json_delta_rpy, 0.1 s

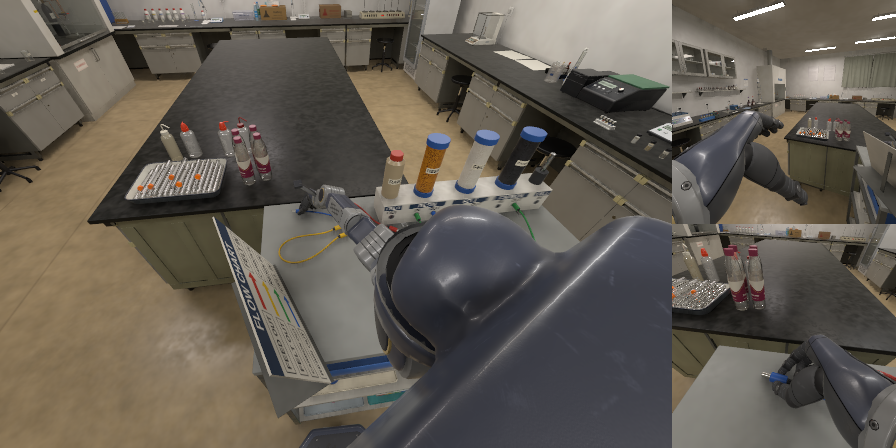R 654 -534 14, 43 33 -84, 61 -79 0, 2, tips 16 34 124, 16 58 125, 6 44 67, -10 40 60, -21 40 54. L 261 442 452, 36 -71 -61, -86 0 -50, 96, tips 15 12 123, 21 -106 124, 4 -106 125, -13 -107 122, -28 -104 102. Base. Head -50 46. Camera 84 -61 692, 45 -53 -72, -77 -64 0

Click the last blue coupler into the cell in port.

{"right": {"position": {"x": 0.0, "y": 0.0, "z": 4.9}, "grip": 0.00}, "left": {"position": {"x": 0.4, "y": -0.1, "z": 0.0}}}
